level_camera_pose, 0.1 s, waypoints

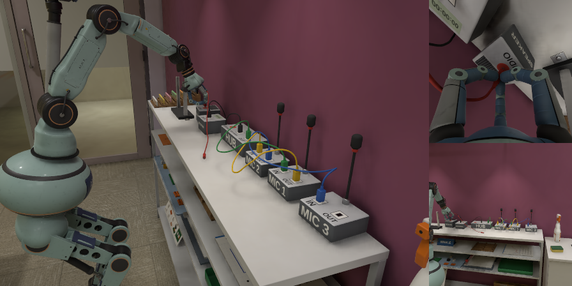R -47 331 1418, 45 89 3, -50 22 84, 7, tips 0 -13 132, 8 4 131, -11 6 132. Base. Camera 424, 0 35 94, 100 0 0
R488583604545589503450522584007t500500500i500500500m500500500 B500500500

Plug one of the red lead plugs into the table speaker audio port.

R488583604545589503450522584015t500494500i503502498m496502500
